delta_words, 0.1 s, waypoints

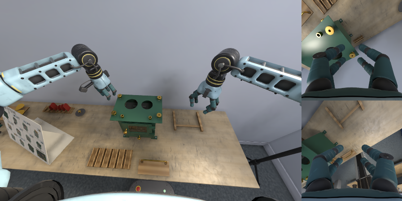R 235 408 309, -4 100 -8, 76 -2 -65, 41, tips 19 -27 131, 19 31 131, -19 31 131, -19 -32 131. L -224 415 393, 5 99 11, -78 -3 62, 31, tips 19 24 131, 19 -23 131, -19 -23 131, -19 23 131. Base. Camera 782, 0 77 64, 100 0 0

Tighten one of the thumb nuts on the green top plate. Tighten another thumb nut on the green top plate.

R left 30 down 5 tipnear 1 ccw 28 tipleft 1 close 11t500503500i500492500m500493500r500508500 L right 10 down 10 away 30 tipaway 3 ccw 29 tipright 2 open 1m500501500r500500500 B500499500
